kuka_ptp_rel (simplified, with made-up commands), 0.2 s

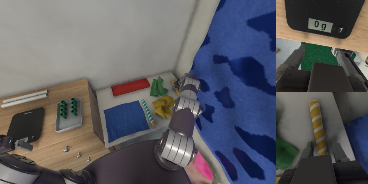R joints 45 84 5 41 20 34 -48, 531 -590 16, 35 -7 -93, -20 -98 0, 53. L joints 49 23 17 102 0 39 -49, 315 477 215, 0 0 -100, 0 -100 0, 94. Torso joints 736. Base. Head -20 52. Camera 11 -25 828, 58 -21 -79, -34 -94 0

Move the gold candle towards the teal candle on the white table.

R: PTP_REL {A1 0.12, A2 0.40, A3 -0.28, A4 -0.45, A5 0.29, A6 0.56, A7 -0.08}
R: GRIP(50.4)
